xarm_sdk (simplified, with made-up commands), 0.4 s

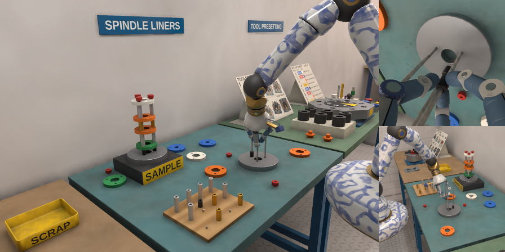R 484 54 925, 22 -43 -88, 56 79 -25, 11, tips 0 -12 146, 13 6 146, -11 7 147. Base. Camera -71 888 1289, 71 -64 -29, -68 -74 -4
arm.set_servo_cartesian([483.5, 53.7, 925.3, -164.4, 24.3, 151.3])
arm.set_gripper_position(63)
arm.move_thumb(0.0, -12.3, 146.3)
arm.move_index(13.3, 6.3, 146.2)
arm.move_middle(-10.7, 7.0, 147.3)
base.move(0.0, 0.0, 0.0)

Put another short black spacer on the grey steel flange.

arm.set_servo_cartesian([483.9, 53.4, 872.0, -164.6, 24.4, 151.4])
arm.set_gripper_position(0)
arm.move_thumb(0.0, -7.3, 144.3)
arm.move_index(6.3, 4.4, 143.2)
arm.move_middle(-4.6, 3.2, 144.3)
base.move(0.0, -0.1, 0.0)
